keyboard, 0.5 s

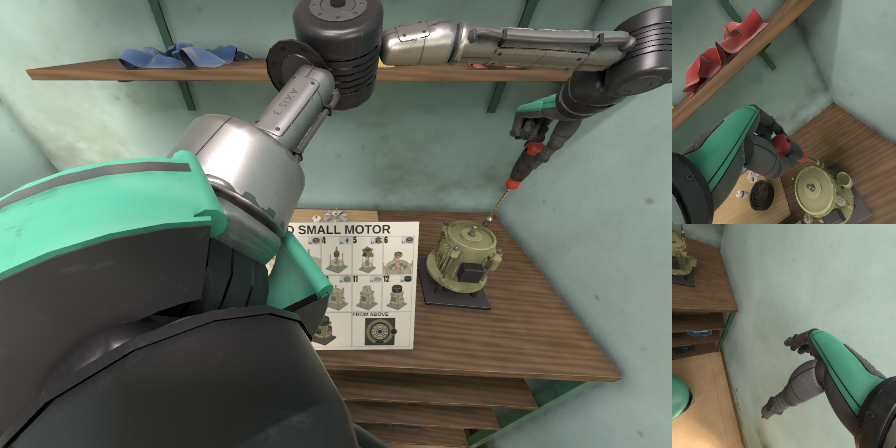R 420 105 -261, 0 100 1, 76 -1 66, 96, tips 15 -12 123, 21 106 124, 4 106 125, -13 107 122, -28 104 102. L 384 196 450, 9 98 16, -18 18 -97, 14, tips 15 -27 124, 15 -67 125, 7 -45 63, -10 -43 56, -22 -42 51. Base. Head 57 39. Camera 586, 0 63 78, 100 0 0

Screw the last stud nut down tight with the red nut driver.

L> d1 s2 e56 j10 x14
